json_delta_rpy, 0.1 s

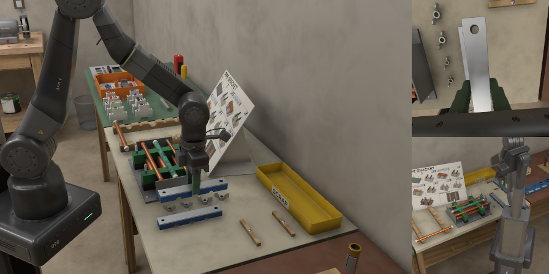R 462 169 141, 0 1 -100, 72 -69 -1, 30. Base. Camera 851 -603 724, -37 81 -45, 91 42 2

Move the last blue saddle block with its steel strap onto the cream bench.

{"arm": {"position": {"x": 6.5, "y": -6.5, "z": -17.2}, "grip": 0.00}}
